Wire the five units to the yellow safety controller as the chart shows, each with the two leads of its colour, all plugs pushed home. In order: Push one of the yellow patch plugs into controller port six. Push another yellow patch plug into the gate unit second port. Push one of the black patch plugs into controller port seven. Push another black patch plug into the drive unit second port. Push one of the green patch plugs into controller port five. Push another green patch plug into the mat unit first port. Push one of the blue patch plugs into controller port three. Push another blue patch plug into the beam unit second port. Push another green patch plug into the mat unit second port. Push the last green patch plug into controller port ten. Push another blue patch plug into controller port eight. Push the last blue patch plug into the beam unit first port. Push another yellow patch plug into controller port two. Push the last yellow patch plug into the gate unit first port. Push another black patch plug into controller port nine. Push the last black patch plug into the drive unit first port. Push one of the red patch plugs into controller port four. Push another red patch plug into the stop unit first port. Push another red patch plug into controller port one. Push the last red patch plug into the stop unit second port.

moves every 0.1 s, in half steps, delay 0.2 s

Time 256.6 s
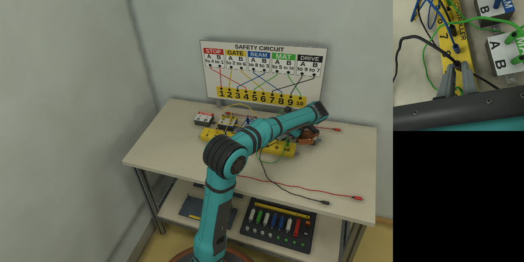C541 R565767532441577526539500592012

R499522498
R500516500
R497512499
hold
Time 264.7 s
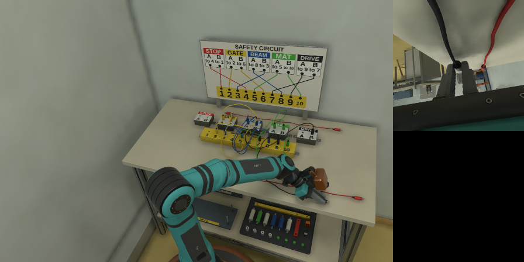C541 R594782449570565469540500592012

R470414511
R482404508
R490398507501502502500
R497394519503508507500
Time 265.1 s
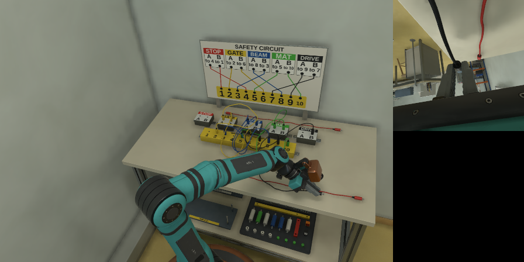C541 R589771451570565470540500592012

R503398538506516515500
R508412573515530528500
R513430607524542542500
R514452637535552551500
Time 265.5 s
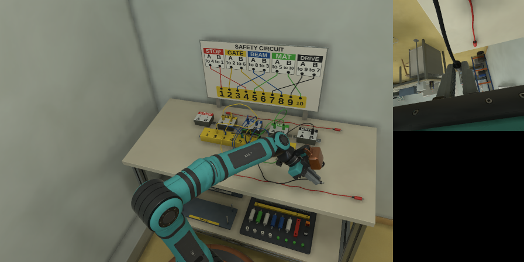C541 R588755455566568468544500590012

R515472656543560556500
R516486667550564555500
R516494671556566552500
R516498671560566547500
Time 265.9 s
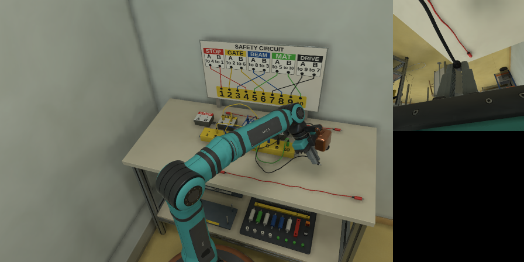C541 R590748472542585467563499577012

R516498672564566542500
R516498671568566536500
R516496670572566531500
R517496670575566524500
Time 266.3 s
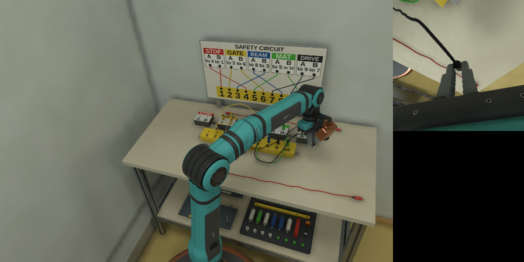C541 R593748498509599486586499551012

R516498668577566518500
R517510662578566509500
R515524649577564504500
R511546620568558499500
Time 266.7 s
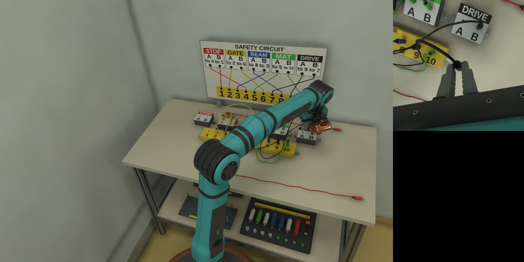C541 R595748524496597522598499518012

R507564586556550497500
R505572548538536496500
R503570522524522495500
R501554506511512496500
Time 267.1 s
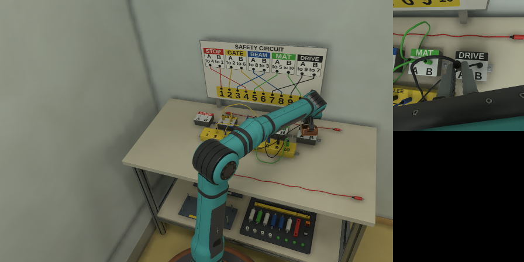C541 R598755546509581558599500485012

R500536500
R498518498
hold
hold
